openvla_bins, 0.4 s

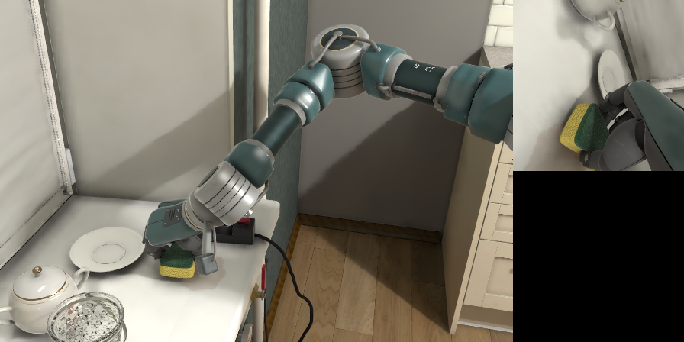R -137 144 988, 5 54 84, -99 -5 10, 38, tips 15 16 125, 21 69 126, 4 69 126, -13 64 122, -28 64 109. Camera 650, 1 -87 -50

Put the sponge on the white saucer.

82 110 131 128 107 116 63 128 128 128 128 128 128 128 128 128 128 128 128 128 128 128
